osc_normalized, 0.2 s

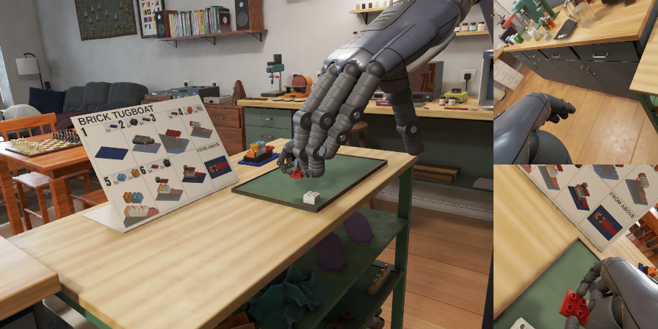R 360 -313 59, 0 0 -100, 74 -67 0, 15, tips 17 25 107, 17 67 108, 6 44 65, -9 40 58, -21 40 53. L 535 285 295, 0 0 -100, -100 0 0, 96, tips 15 12 123, 21 -106 124, 4 -106 125, -13 -107 122, -28 -104 102. Base. Camera 731 606 396, -23 -93 -29, -96 26 -6

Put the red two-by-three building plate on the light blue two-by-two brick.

[-0.002, 0.003, 0.006, 0.000, 0.000, 0.000, 0.98, 0.000, 0.000, 0.000, 0.000, 0.000, 0.000, 0.000, 0.000, -0.009, -0.006, 0.006, -0.003, -0.002, 0.005, -0.007, 0.000, 0.000, 0.000, 0.000, 0.000, 0.000, -1.00, 0.000, 0.000, 0.000, 0.000, 0.000, 0.000, 0.000, 0.000, 0.000, 0.000, 0.000, 0.000, 0.000, 0.000, 0.000, 0.000, 0.000, 0.000]
